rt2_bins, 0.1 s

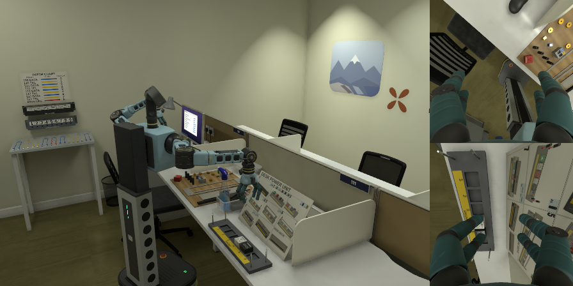R 158 -638 951, -1 -4 -100, 93 -36 1, 56, tips 18 -36 131, 19 36 131, -19 36 131, -19 -36 131. L 309 321 1127, 0 1 -100, 34 -94 -1, 112, tips 19 66 131, 19 -66 131, -19 -66 131, -19 66 131. Base. Camera -986 -1552 1672, 68 68 -28, 70 -71 -2

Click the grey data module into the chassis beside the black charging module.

0 144 140 140 128 128 127 127 128 128 128 128 128 128 128 128 128 128 128 128 128 128 128 128 128 128 0 128 128 128 128 128 128 128 128 128 128 128 128 128 128 128
